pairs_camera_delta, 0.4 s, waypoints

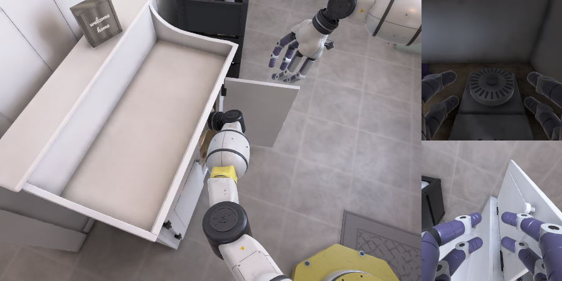R 296 -298 1117, -39 44 81, 9 89 -45, 39, tips 29 -32 234, 29 32 234, -29 32 234, -29 -33 234. L -191 -115 1226, -84 -14 52, 39 -83 41, 147, tips 29 87 234, 29 -86 234, -29 -86 235, -29 86 235. Camera 1432, -1 -45 -89

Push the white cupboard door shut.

R: position x=+0 y=+0 z=+0 grip=+1 thumb thumb_x=+0 thumb_y=+0 thumb_z=+0 index index_x=+0 index_y=+0 index_z=+0 middle middle_x=+0 middle_y=+0 middle_z=+0 ring ring_x=+0 ring_y=+0 ring_z=+0 | L: position x=+148 y=+53 z=-34 grip=+1 thumb thumb_x=+0 thumb_y=+0 thumb_z=+0 index index_x=+0 index_y=+0 index_z=+0 middle middle_x=+0 middle_y=+0 middle_z=+0 ring ring_x=+0 ring_y=+0 ring_z=+0
